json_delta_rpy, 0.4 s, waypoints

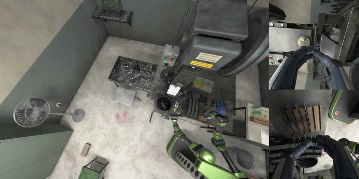R 533 272 823, -19 13 -97, -90 -41 12, 12, tips 0 -15 145, 12 14 147, -12 14 146. L 470 665 830, 96 26 5, 5 3 -100, 0, tips 0 5 144, 12 -7 146, -12 -7 146. Base. Camera -38 898 2167, 21 27 -94, 61 -79 -9

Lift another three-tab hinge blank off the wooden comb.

{"right": {"position": {"x": 17.6, "y": -24.5, "z": -33.1}, "rotation": {"roll": -3.1, "pitch": -7.1, "yaw": 3.2}, "thumb": {"thumb_x": 0.0, "thumb_y": 0.0, "thumb_z": 0.1}, "index": {"index_x": 0.0, "index_y": 0.3, "index_z": 0.1}, "middle": {"middle_x": 0.0, "middle_y": -0.7, "middle_z": -0.1}}, "left": {"position": {"x": 156.3, "y": 103.3, "z": -8.7}, "rotation": {"roll": -6.4, "pitch": 18.1, "yaw": 1.4}, "thumb": {"thumb_x": 0.0, "thumb_y": -24.1, "thumb_z": -15.0}, "index": {"index_x": 0.0, "index_y": 20.9, "index_z": -11.0}, "middle": {"middle_x": 0.0, "middle_y": 21.9, "middle_z": -11.9}}, "base": {"forward": 0.2, "left": 0.2, "turn_left": 0.0}}
